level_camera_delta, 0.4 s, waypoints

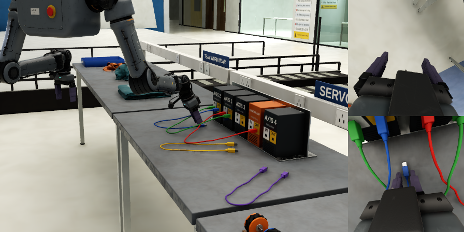R 116 553 1985, 40 91 13, 32 0 -95, 25. L -546 465 2098, 0 100 0, 82 0 -57, 94. Base. Camera 587, 0 26 97, 100 0 0

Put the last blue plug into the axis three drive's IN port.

R506516502500500500500 L500500500 B500500500
